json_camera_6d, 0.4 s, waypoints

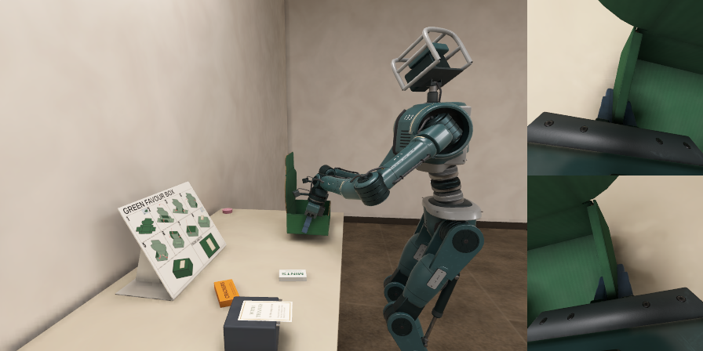R 229 178 1554, -32 92 24, 23 -17 96, 9. L 170 219 1319, -30 93 23, 24 -16 96, 9. Base. Camera 1266, -4 -99 -16
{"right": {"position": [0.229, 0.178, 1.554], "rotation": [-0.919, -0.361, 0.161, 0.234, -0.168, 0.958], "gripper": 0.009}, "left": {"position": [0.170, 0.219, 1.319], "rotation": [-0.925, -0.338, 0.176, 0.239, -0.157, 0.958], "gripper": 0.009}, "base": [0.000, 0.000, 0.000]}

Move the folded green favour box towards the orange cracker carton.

{"right": {"position": [0.229, 0.178, 1.553], "rotation": [-0.919, -0.361, 0.161, 0.234, -0.169, 0.957], "gripper": 0.007}, "left": {"position": [0.170, 0.219, 1.319], "rotation": [-0.925, -0.338, 0.175, 0.240, -0.159, 0.958], "gripper": 0.007}, "base": [0.016, 0.030, 0.000]}
